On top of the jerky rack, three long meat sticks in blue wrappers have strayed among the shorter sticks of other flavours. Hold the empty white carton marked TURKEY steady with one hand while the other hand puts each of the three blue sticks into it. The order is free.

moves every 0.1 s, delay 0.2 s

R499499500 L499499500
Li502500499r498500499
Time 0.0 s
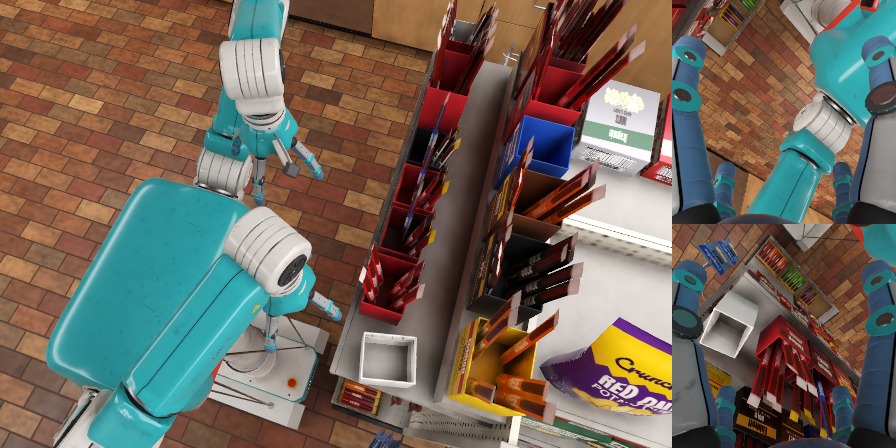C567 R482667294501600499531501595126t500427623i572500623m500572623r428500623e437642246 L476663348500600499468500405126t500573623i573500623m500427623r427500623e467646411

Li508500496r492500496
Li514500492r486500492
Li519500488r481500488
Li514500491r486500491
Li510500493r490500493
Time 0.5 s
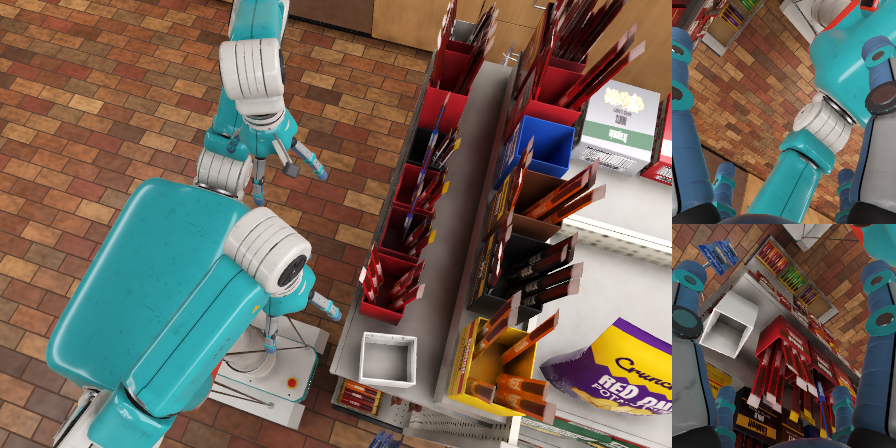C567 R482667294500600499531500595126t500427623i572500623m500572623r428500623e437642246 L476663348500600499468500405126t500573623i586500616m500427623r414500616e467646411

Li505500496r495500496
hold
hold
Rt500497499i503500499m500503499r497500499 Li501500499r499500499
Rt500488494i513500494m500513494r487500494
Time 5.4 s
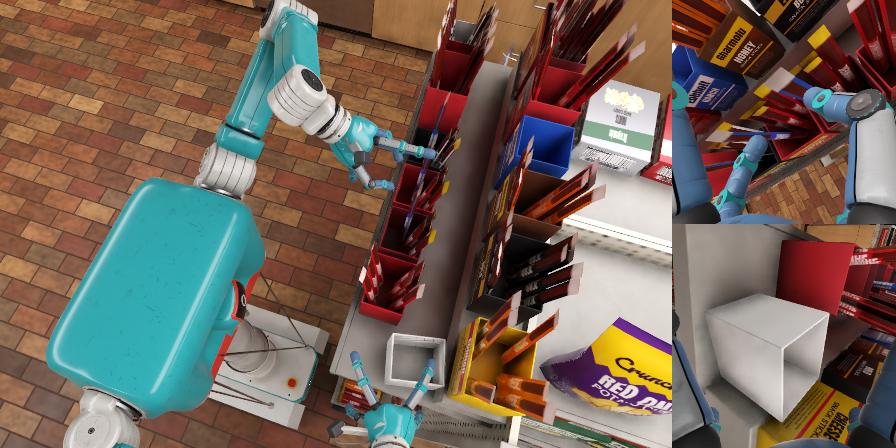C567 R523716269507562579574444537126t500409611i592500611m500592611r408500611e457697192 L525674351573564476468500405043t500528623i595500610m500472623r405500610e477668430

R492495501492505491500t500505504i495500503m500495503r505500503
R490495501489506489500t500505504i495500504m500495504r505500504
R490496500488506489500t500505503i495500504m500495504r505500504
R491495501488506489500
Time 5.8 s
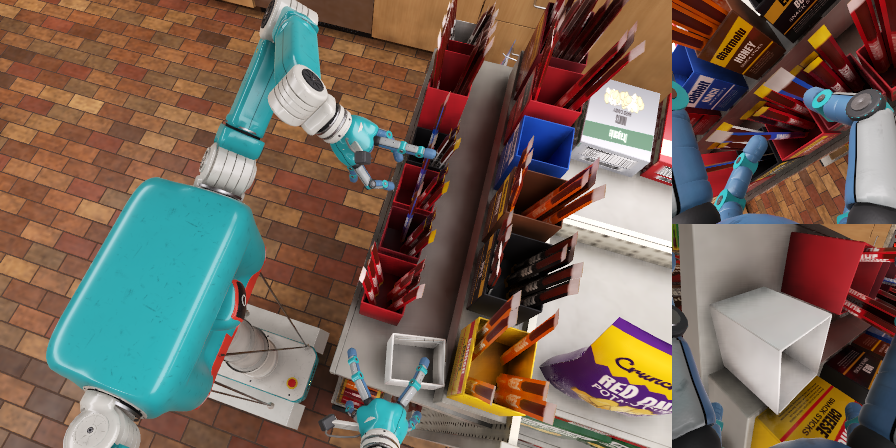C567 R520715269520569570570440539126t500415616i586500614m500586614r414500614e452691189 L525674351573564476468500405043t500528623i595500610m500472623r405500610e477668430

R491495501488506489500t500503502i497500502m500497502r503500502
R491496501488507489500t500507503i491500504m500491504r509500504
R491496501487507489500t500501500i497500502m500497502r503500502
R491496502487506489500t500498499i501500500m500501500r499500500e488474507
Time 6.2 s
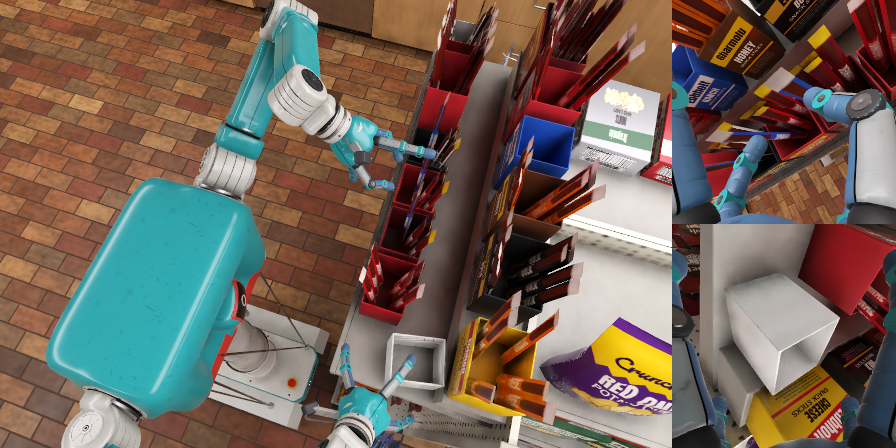C567 R517714268539575554563436544126t500420619i581500618m500581618r419500618e446682189 L525674351573564476468500405043t500528623i595500610m500472623r405500610e477668430

R492496503488506489500e489475509
R493497503488506489500i502500499m500502499r498500499
R495498504488506489500
R497498506488507488500
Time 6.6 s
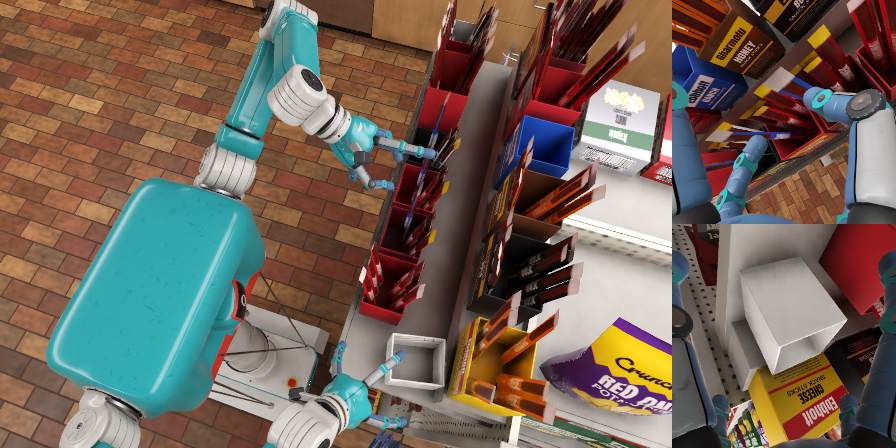C567 R514714269556575535556434551126t500419618i581500618m500581618r419500618e441671192 L525674351573564476468500405043t500528623i595500610m500472623r405500610e477668430

R499499508488507488500
R502500510488506489500
R507502513488506489500
R510504515487507489500
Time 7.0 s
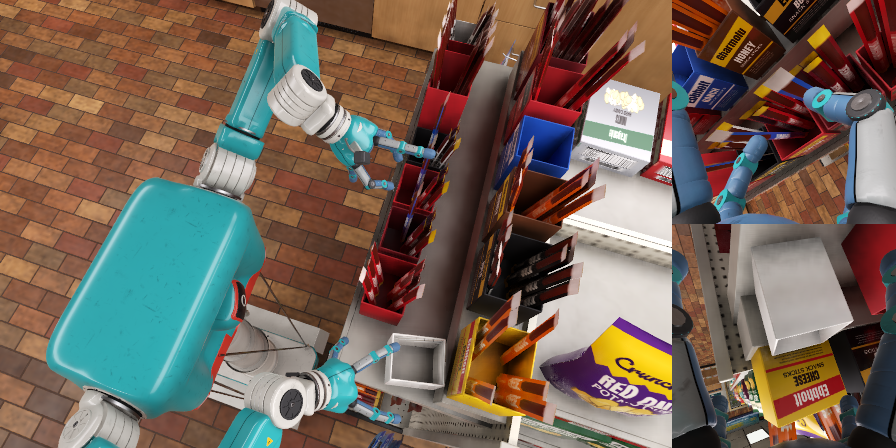C567 R515714272572568516550435557126t500418618i582500618m500582618r418500618e443664200 L524674351573564476468500405043t500528623i595500610m500472623r405500610e477668430

R512504516488507489500
R512504516489506489500e519493539
R509503513491505491500
R505501509493503493500
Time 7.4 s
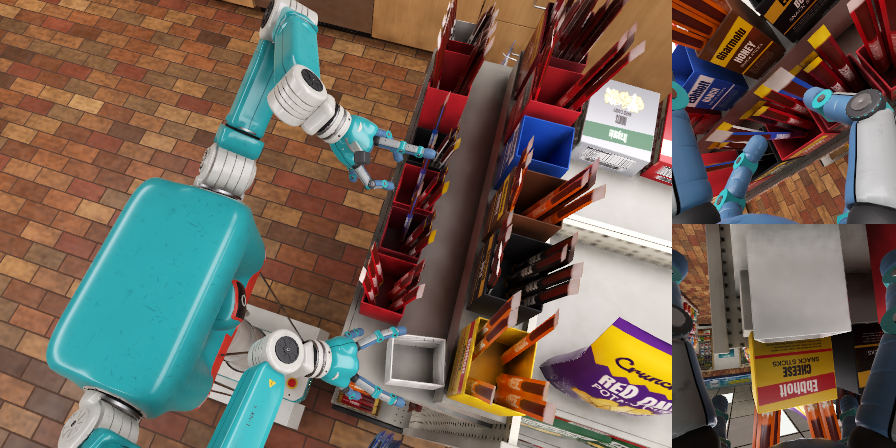C567 R520716278583556497545437564126t500418618i582500618m500582618r418500618e452660216 L525674351573564476468500405043t500528623i595500610m500472623r405500610e477668430

R502500504496502496500
hold
R499499500
hold
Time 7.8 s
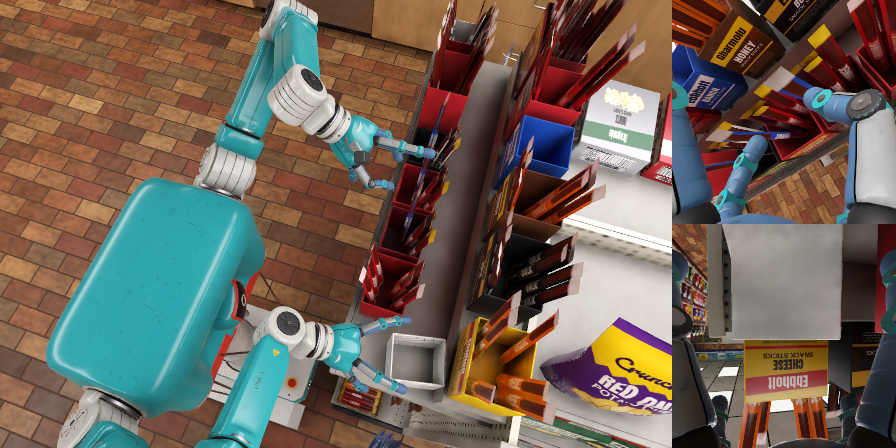C567 R522716280586550490543439566126t500418618i582500618m500582618r418500618e454660223 L525674351573564476468500405043t500528623i595500610m500472623r405500610e477668430

R500500501 L500500500
R503506501 L506506497
R507514500 L513512494
R510520499 L518516492
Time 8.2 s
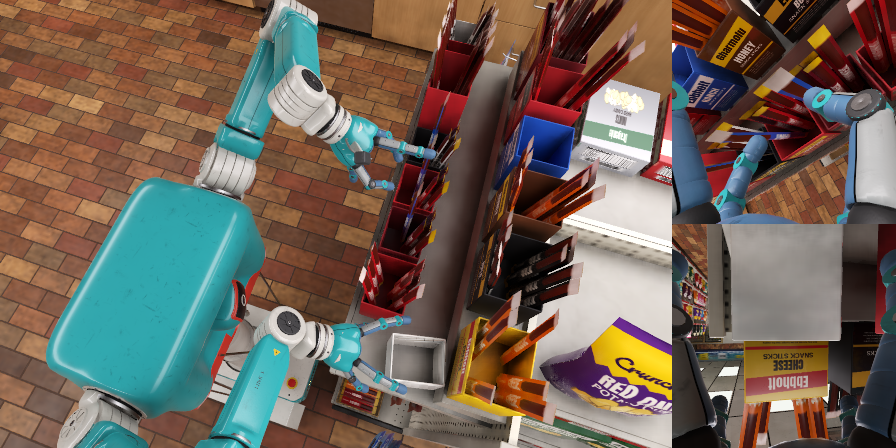C567 R522717280586550491543439566126t500418618i582500618m500582618r418500618e455661223 L526676350573564476468500405043t500528623i595500610m500472623r405500610e477668430

R512521499500499500500 L519517491
R513518499 L516514493
R514513499 L512510495t500495500m500504500
R513508499 L506505498m500505500
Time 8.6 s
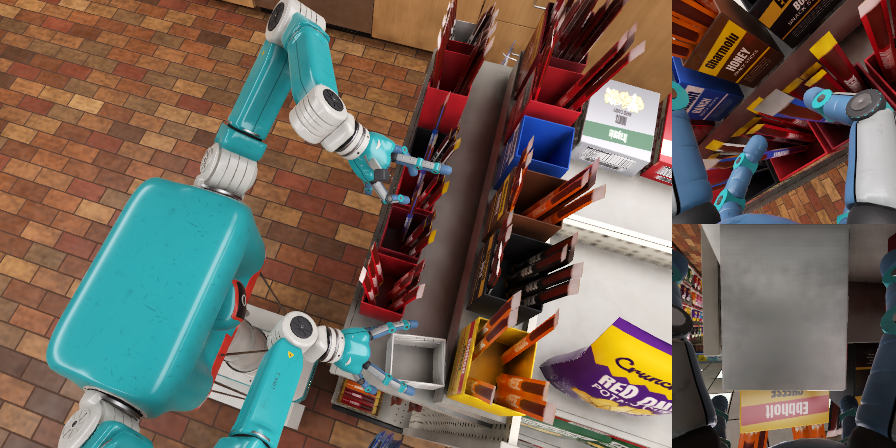C567 R528727280586550491542439567126t500418618i582500618m500582618r418500618e461667224 L534683347572565476468500405043t500528623i595500610m500472623r405500610e481669428

R511505499e504504503 Lt500494500m500505500
R506502499 Lt500494500m500505500
Lt500494500m500505500
Lt500494500m500505500
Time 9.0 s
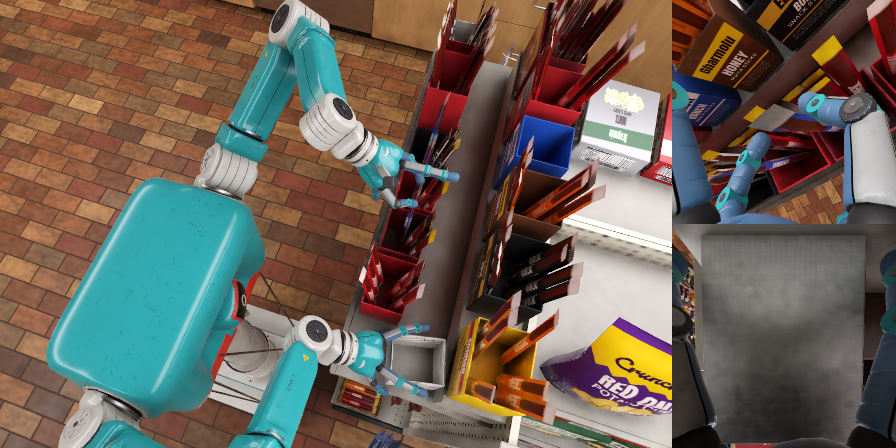C567 R533730280586550491542439567126t500418618i582500618m500582618r418500618e463669225 L536685346573564476468500405031t500521623i595500610m500477623r405500610e482669428

Rt500505503i495500503m500495503r505500503 Lt500494500m500505500
Ri494500503m500494503r506500503 Lt500496500m500501500
Rt500505503i494500503m500494503r506500503 Lt500495497i501500499m500508496r499500499
Rt500503502i495500503m500495503r505500503 Lt500491494i498500501m500516492r502500501
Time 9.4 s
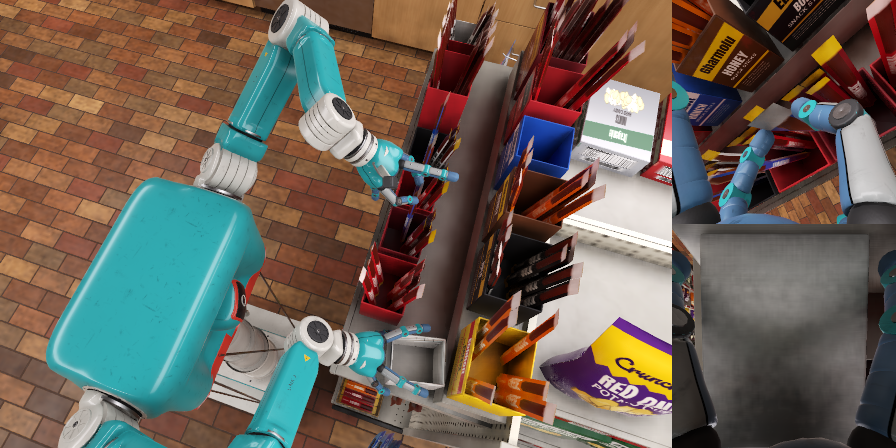C567 R533730280586550491542439567126t500422620i578500620m500578620r421500620e463669225 L536685346573564476468500405023t500516624i595500610m500479624r405500610e482669428

Lt500487492i495500504m500522488r505500504
Rt500502501i496500502m500496502r504500502 Li494500505m500520490r506500505
Rt500503501i495500501m500495501r505500501 Li496500503r504500503
Rt500504501i495500501m500495501r505500501 Li497500502r503500502
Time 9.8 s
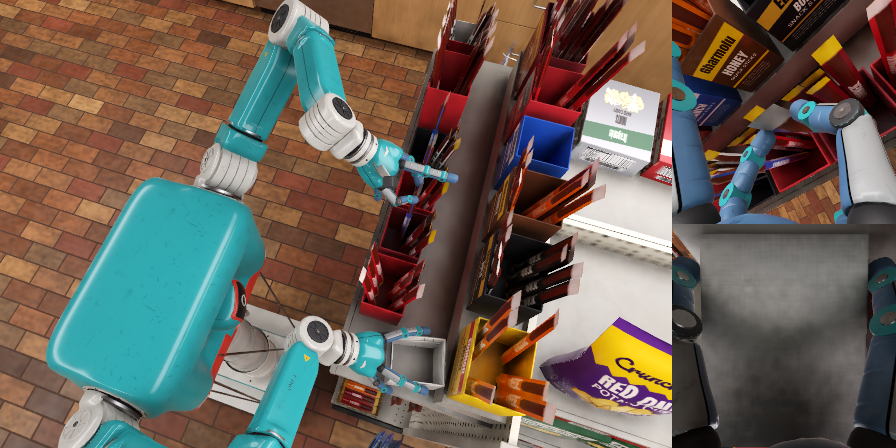C567 R533730280586550491542439567126t500425622i574500623m500574623r426500623e463669225 L536685346573564476468500405021t500515623i589500615m500481623r411500615e482669428

Rt500504501i495500500m500495500r505500500
Rt500503500i501500500m500499500r499500500 Li498500502r502500502
Rt500505500m500501500 L499498500i497500502r503500502
Rt500505502i491500503m500492503r509500503 Li498500501r502500501
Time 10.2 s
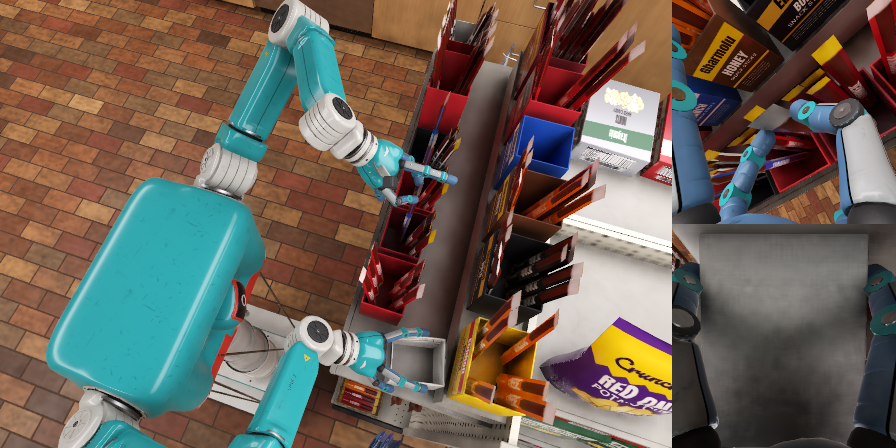C567 R533730280586550491542439567125t500430623i570500623m500569623r430500623e463669225 L536685346573564476468500405021t500515623i586500617m500481623r414500617e482669428

Rt500509503i480500504m500480504r520500504
Rt500514504i473500504m500472504r526500504
Rt500515503m500475503r523500503
Ri478500503
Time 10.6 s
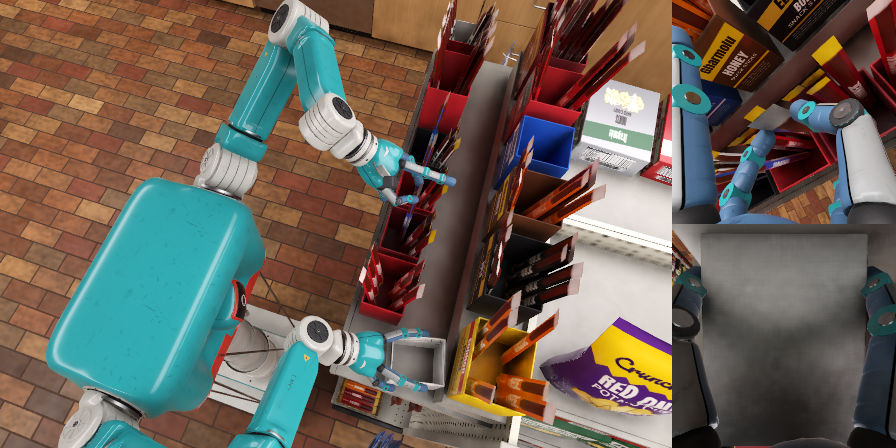C567 R533729280586550491542439567117t500434624i565500624m500565624r434500624e463669225 L536685346573564476468500405021t500515623i580500621m500481623r420500621e482669428

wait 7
L499498499
hold
hold
hold
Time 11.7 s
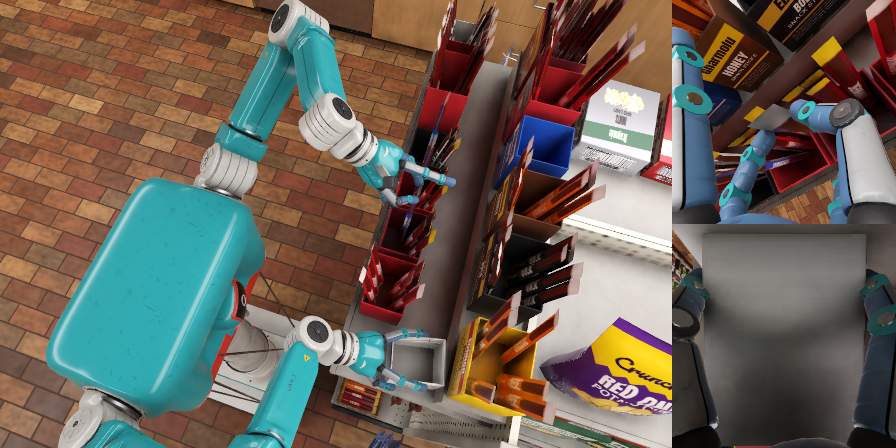C567 R533730280586550492542438567117t500434624i565500624m500565624r435500624e463669225 L536684346573564476468500405021t500515623i580500621m500481623r420500621e482669428

R492497499500497500500t500521503i467501502m501465501r533501502 L499487501t500482489i505500497m500527483r495500497e496495499
R486495496500493500500t500524503i463501501m501461500r537501501 L499473501t500480488m500530481
R486494494500489500500t500524503i463501501r538501501 L498459499t500480487m500530480
R490496494500487500500t500524503i463501501m501461500r537501501 L498450499
R495498495500485500500i464501501m501462500r537501501 L498447500
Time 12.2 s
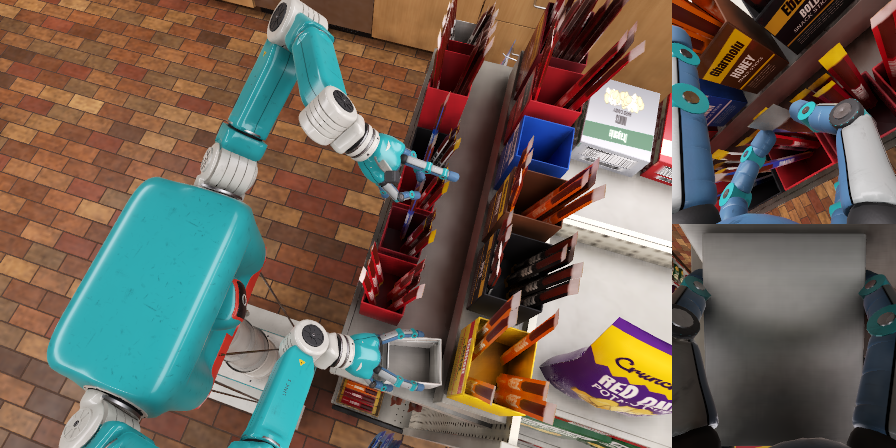C567 R530729279586550498537439569114t500435624i564500624m500563624r436500624e459668218 L536677346573564476468500405020t500515622i583500619m500482622r417500619e481665425

R497499495499484500500i464501500m501462500r536501500 L495448501t500480488e495481484
R497499495500484500500 L479459500
R495499495500485500500 L461472499500501500500
R496500496500488499500 L452483494499504500500
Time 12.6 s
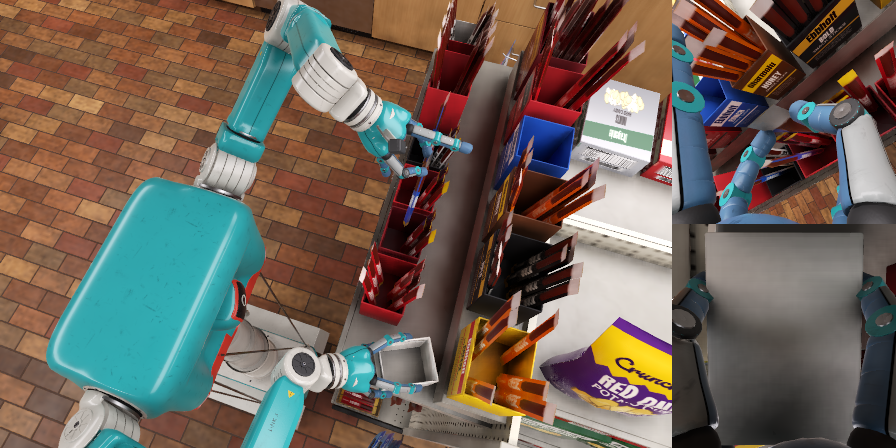C567 R528728277585550517520439577111t500437625i562500625m500562625r438500625e454670207 L534655346573564476468500405020t500515622i584500618m500482622r416500618e479658419

R498501499500491500500 L452491488500508499500
R500502500500495500500 L463496480500512500500e500497496
L475498472500516500500
R500499500 L484499468500519500500
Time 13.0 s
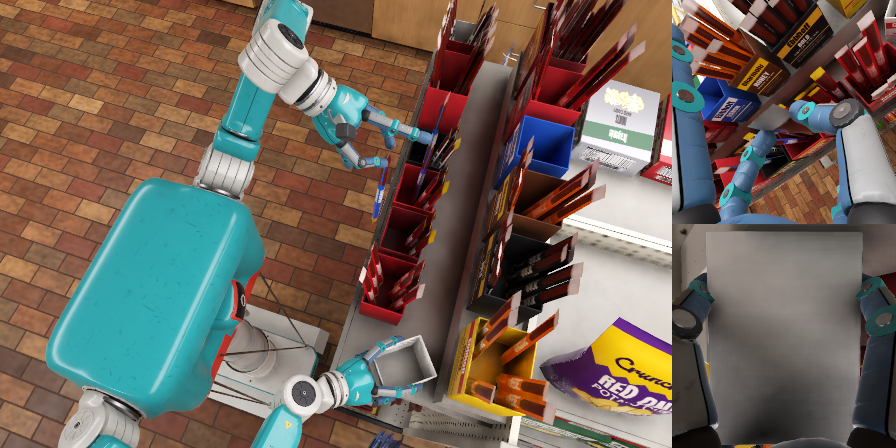C567 R526729276581550531507439579109t500438625i562500625m500561625r439500625e452672201 L514648342571564469460500408020t500515622i584500618m500482622r416500618e476655418

L488499468500519500500
L489499470500519500500
L489499469500519500500
Ri465501500m501464499r535501500 L490498469500519501500
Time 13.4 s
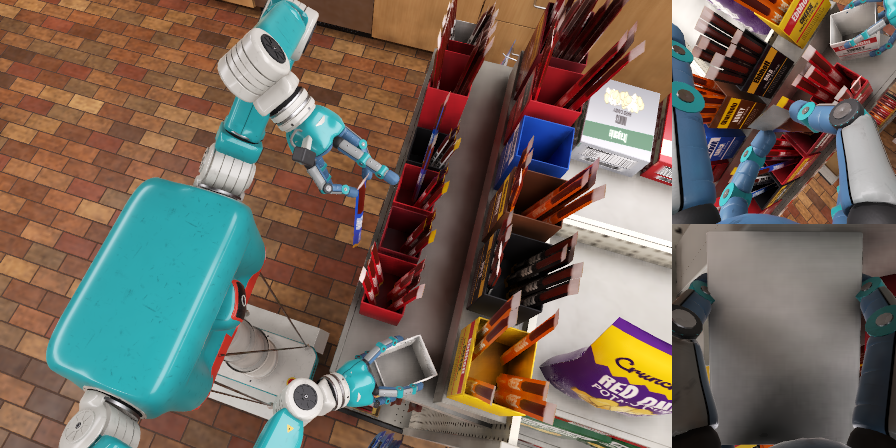C567 R527729276581550532507439579109t500438625i562500625m500561625r439500625e452673201 L507649327559564451436500423020t500515622i584500618m500482622r416500618e480654414

Ri465501500m501464499r535501500 L490498468500519501500e509498487
Ri465501500m501464499r535501500 L493499467499519500500e510498485
Ri465501500m501464499r535501500 L497499465499518500500
Ri465501500m501464499r535501500 L509499461500516500500
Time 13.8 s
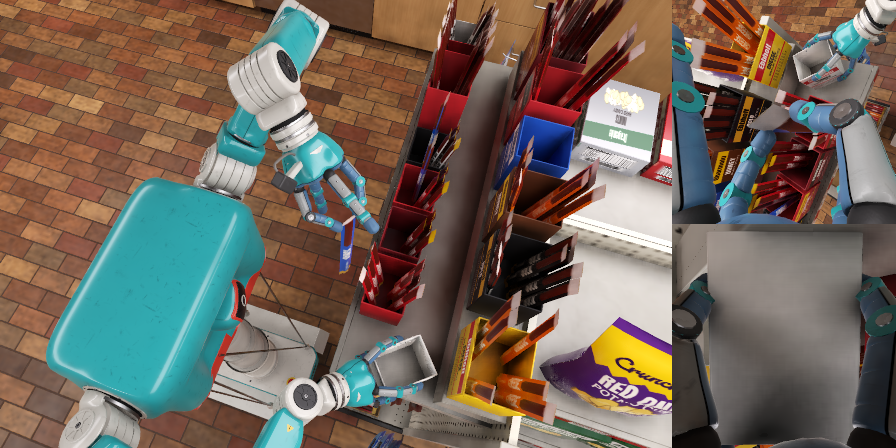C567 R527729276581550532507439579109t500438625i562500625m500561625r439500625e452673201 L502648313542565436417500444020t500515622i584500618m500482622r416500618e484653407

Ri465501500m501464499r535501500 L522500459500512500500
Ri465502500m501464499r534501500 L533500462500507500500
Ri465502500m501464499r534501500 L540500467
Ri465502500m502464499r534501500 L542500470e512503467
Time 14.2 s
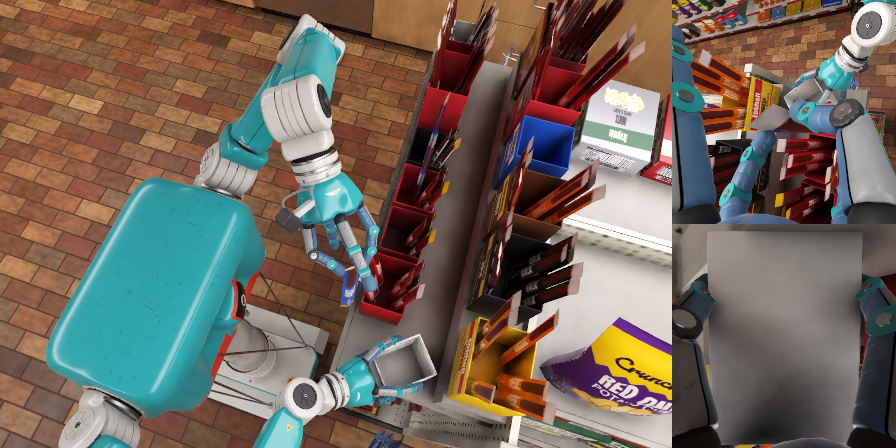C567 R527729276581550532507439579109t500438625i562500625m500561625r439500625e452673201 L508649295528565429407499463020t500515622i584500618m500482622r416500618e493653393

Ri465502500m502464499r535501500 L540500472e509503467
Ri465502500m502464499r535502500 L532499478
Ri465502500m502464499r535502500 L523499484
Ri465502500m502464499r535502500 L511499492
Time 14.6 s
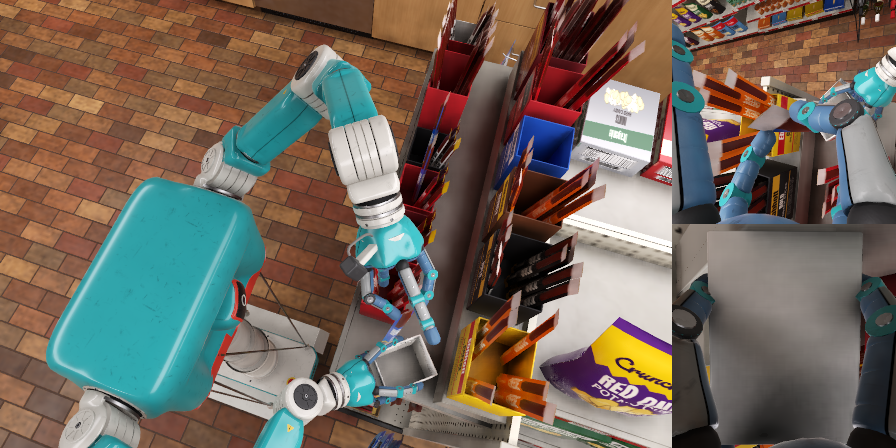C567 R527729276581550532507439579109t500438625i562500625m500561625r439500625e452673201 L527649282527565429407499464020t500515622i584500618m500482622r416500618e497655378

Ri465502500m502464499r534502500
Ri465502500m502464499r534502500
Ri465502500m502464499r534502500
Ri465502500m502464499r535502500
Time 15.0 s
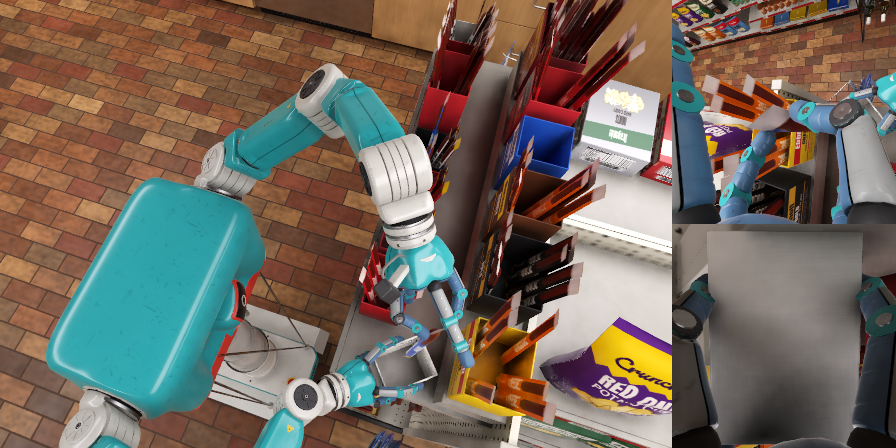C567 R527729276581550532507439579108t500438625i561500625m500561625r439500625e452673201 L531650279527565429407500464020t500515622i584500618m500482622r416500618e498656374

Ri465502500m502464499r535502500
Rt500516502i470502501m502470501r529502501 L499503500t500483490m500527483
Rt501513502i474502502m502474501r525502502 L499512498499500499500t500485492m500524486
Rt501512502i477502502m502477502r523502502 L501523496t500486492m500523487
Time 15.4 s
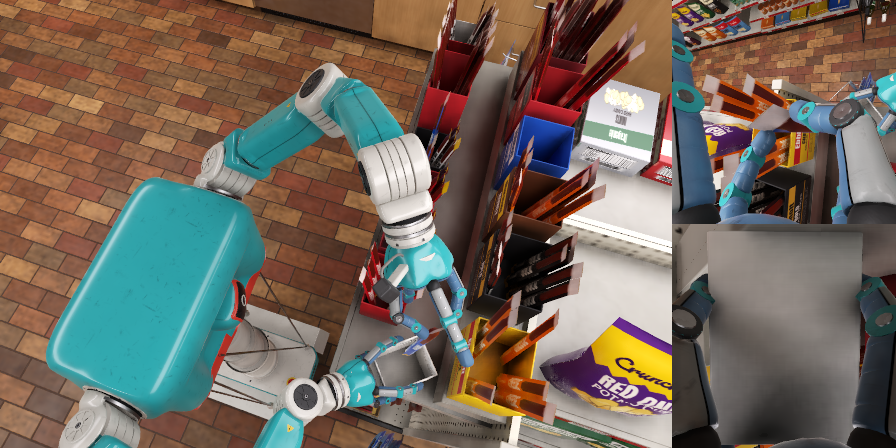C567 R527729276581550532507439579108t500438625i561500625m500561625r439500625e452673201 L531650279527564429407500464020t500515622i584500618m500482622r416500618e498656375

Rt501510502i479502502m502479502r521502502 L502533495499500500500t500487493m500521488
Rt501510502i481502502m502480502r520502502 L502538494499500500500m500520489
Rt501509502i482502502m502480502r518502502 L502538492t500487494
Rt501509502i482502502m502480502r518502502 L502535491t500488494m500519490
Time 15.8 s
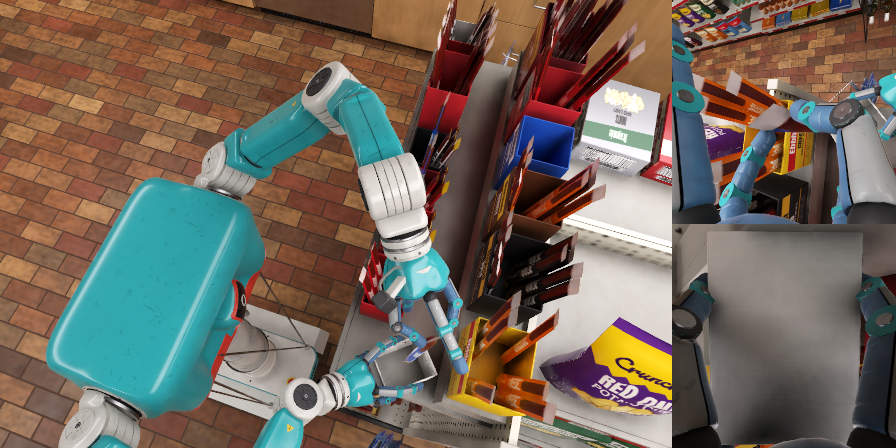C567 R527729276581550532507439579110t500438625i562500625m500561625r438500625e452673201 L532662277528563428407500464020t500515623i584500618m500482622r416500618e503661380

Rt501509502i483502502m502481502r517502502 L502530491e506507501
Rt501509502i483502502m503481502r517502502 L503525492m500518491e504505499
Ri483502502m503482502r516502502 L504519492
Ri483502502m503482502r516502502 L503514494
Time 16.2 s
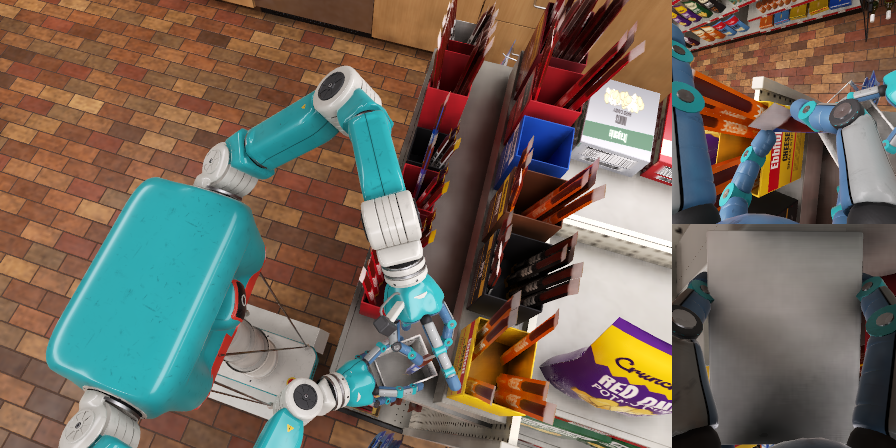C567 R527729276581550532507439579111t500437625i562500625m500561625r438500625e452673201 L534677273528563427407500464021t500516623i584500618m500482622r416500618e506664380

Rt501508501i483502502m503482502r516502502 L501510497
Ri483502502m503482502r516502502 L499506499t500494497m500509496
Ri483502502m503482502r516502502 L499502500t500501500m500501500
Rt501508502i484502502m503482502r516502502 Lt500501500m500499500
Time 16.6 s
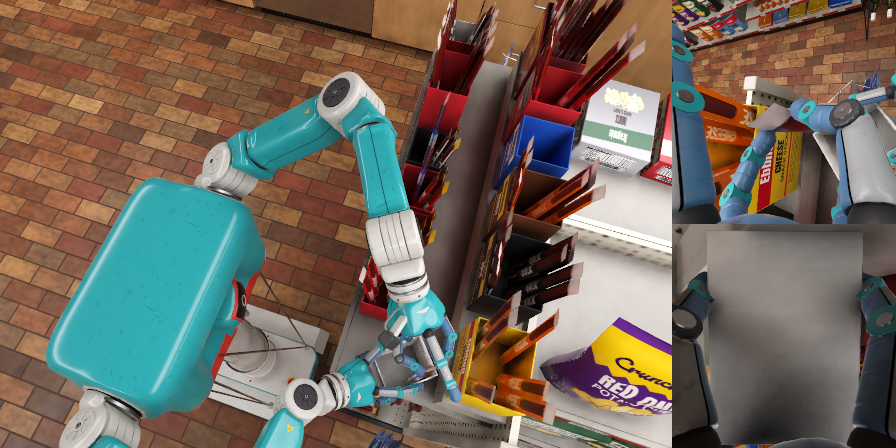C567 R527729276581550532507439579111t500437625i562500625m500561625r438500625e452673201 L535684271528563427407500464021t500516623i584500618m500482622r416500618e507666379

Rt501508502i484502502m503482502r516502502 Lt500502500m500497500
Rt501508502i484502502m503482502r516502502 Lt500503500m500496500
Rt501508502i483502502m503482502r516502502 Lt500509500i503500498m500492500r497500498
Rt501508502i483502502m503482502r516502502 Lt500509500i505500496r492500494
